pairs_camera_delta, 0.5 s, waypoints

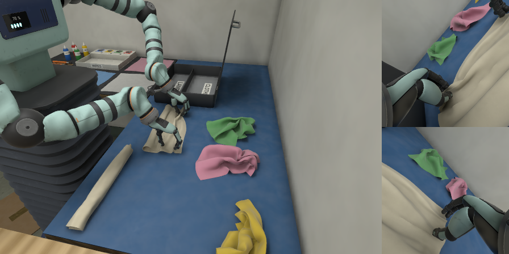R -76 61 786, 2 82 58, 97 12 -20, 36, tips 12 15 105, 18 64 105, 4 64 105. L -46 -59 972, 1 82 58, -98 -12 19, 0, tips 14 -37 102, 18 -49 104, 4 -49 104. Base. Camera 527, 0 -81 -58

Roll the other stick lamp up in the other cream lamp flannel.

R: position x=+13 y=+2 z=-1 rotation rx=-0.1 ry=-1.5 rz=-1.4 grip=-3 thumb thumb_x=+0 thumb_y=+1 thumb_z=+0 index index_x=+0 index_y=-2 index_z=+0 middle middle_x=+0 middle_y=-2 middle_z=+0 | L: position x=+0 y=+1 z=+1 rotation rx=+0.0 ry=+0.0 rz=+0.0 thumb thumb_x=+1 thumb_y=-6 thumb_z=-2 index index_x=+0 index_y=+6 index_z=-2 middle middle_x=+0 middle_y=+1 middle_z=-1 | base forward=+0 left=+0 turn_left=+0.0
